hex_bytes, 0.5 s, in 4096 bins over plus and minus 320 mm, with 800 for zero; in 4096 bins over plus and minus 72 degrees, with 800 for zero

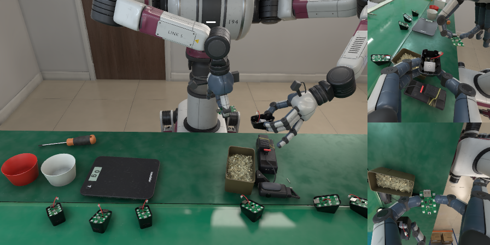R 129 489 770, 14 99 6, -17 -4 99, 25, tips 0 -24 129, 23 92 138, 0 19 130, -23 91 138. L 267 494 710, -82 56 -8, -15 -7 99, 29, tips 0 24 144, 23 -23 146, 0 -23 146, -23 -78 145. Camera 655, 0 57 82, 100 -1 0

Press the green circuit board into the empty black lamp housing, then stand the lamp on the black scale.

6787547C57F97DB86EEBD8008008008008008008008008008008008007FF8007FF800800800E33800800800800800800800800800800800800
